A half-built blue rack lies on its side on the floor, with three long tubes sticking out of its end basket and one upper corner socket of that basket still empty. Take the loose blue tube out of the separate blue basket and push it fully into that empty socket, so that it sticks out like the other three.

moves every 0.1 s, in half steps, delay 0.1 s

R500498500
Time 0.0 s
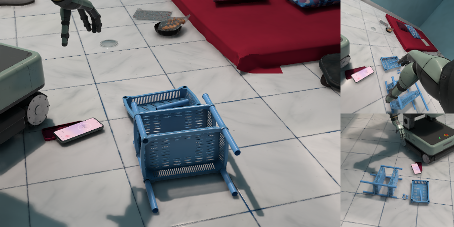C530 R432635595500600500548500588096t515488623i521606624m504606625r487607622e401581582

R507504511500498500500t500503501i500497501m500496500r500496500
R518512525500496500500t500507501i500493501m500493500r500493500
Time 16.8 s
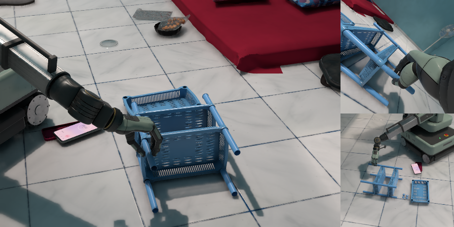C530 R481702551527596499590475535013t515531624i521560625m504558625r488555622e425653553

R502494504
R502496504
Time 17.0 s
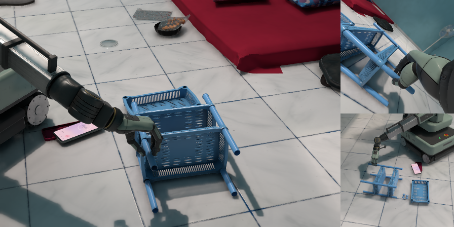C530 R481702552527596499590475535013t515531624i521560625m504558625r487555622e425653553

R501498505
R500500504
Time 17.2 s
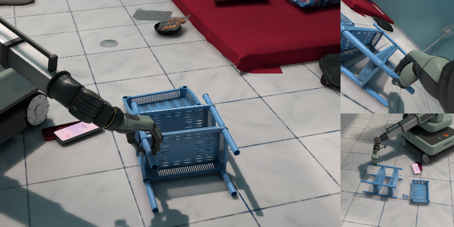C530 R482702552527596499590475535013t515531624i521560625m505558625r487555622e425652554

R497500505
R497498505
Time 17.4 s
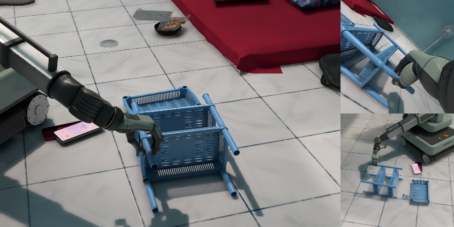C530 R482702552527596499590475535013t515531624i521560625m505558625r487555622e425652554

R499498506
R499498506
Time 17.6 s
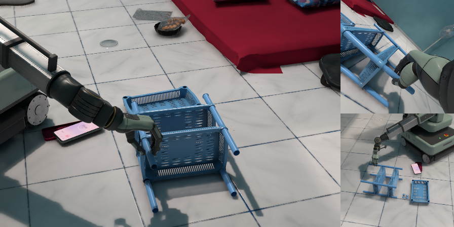C530 R481702553527596499590475535013t515531624i521560625m505558625r487555622e425652554

R500502504506500501500
R499504502514500504500
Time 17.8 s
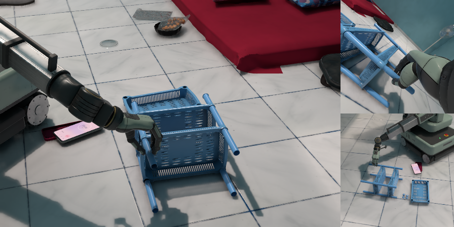C530 R481702553527596499590475535013t515531624i521560625m505558625r487555622e425652555

R501506498518500506500
R501506498516500505500
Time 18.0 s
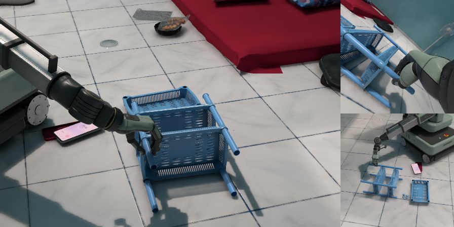C530 R481703553526596504591474534013t515531624i521560625m505558625r487555622e425653554

R500506500514500504500
hold
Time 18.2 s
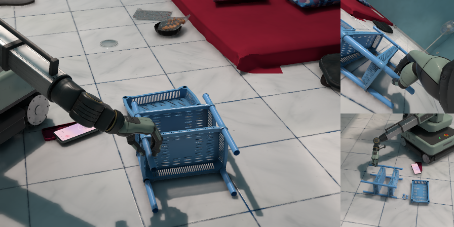C530 R481703553525597509591474532013t515531624i521560625m505558625r487555622e426654552

R499502502506500501500
R501500503500500500500
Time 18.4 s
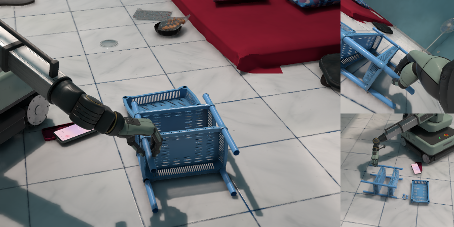C530 R481704554524596511591473532013t515531624i521560625m505558625r487555622e426655550

R501496503494500499500
R501490503486500496500
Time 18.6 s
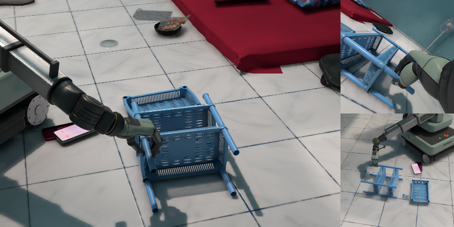C530 R481704554524596511591473532013t515531624i521560625m505558625r487555622e426655550

R499488502481500496500
R499488502481500496500t501522492
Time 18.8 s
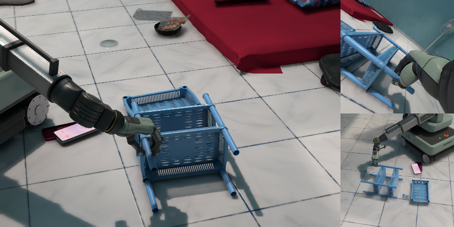C530 R481703554525597507591474533013t515531624i521560625m505558625r487555622e426654552

R500492500488500497500
hold
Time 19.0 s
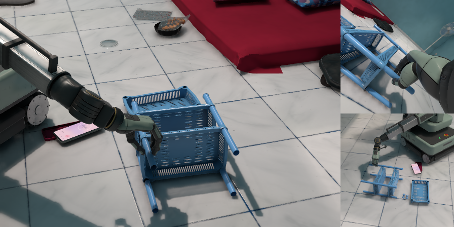C530 R481702554526596502591475534013t515531624i521560625m505558625r487555622e425653554

hold
hold
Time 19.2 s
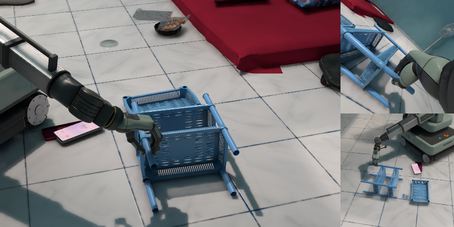C530 R481702554527596501590475535013t515531624i521560625m505558625r487555622e425653555

R499498502496504500500
R497496501494506499500
R496496502492508498500
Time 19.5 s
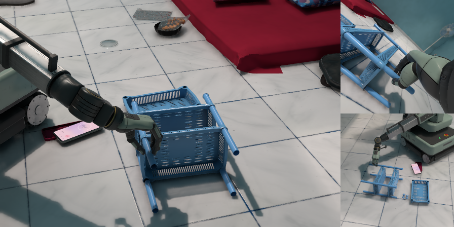C530 R481702553527596500591475534013t515531624i521560625m505558625r487555622e425652555

R496496502494506499500
R497496505496504500500
